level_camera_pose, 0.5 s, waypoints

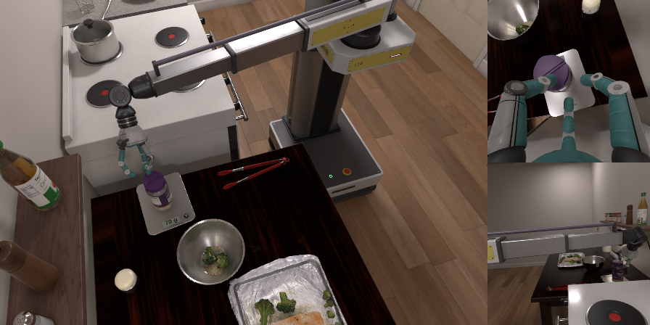R -363 927 625, 16 78 -60, -85 43 32, 43, tips 0 -30 146, 26 15 146, -26 15 146. Camera 1868, -3 82 57, 100 3 0
R409732406516578440415543532043t500500500i500500500m500500500

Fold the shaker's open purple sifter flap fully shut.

R409734407515582445415539535043
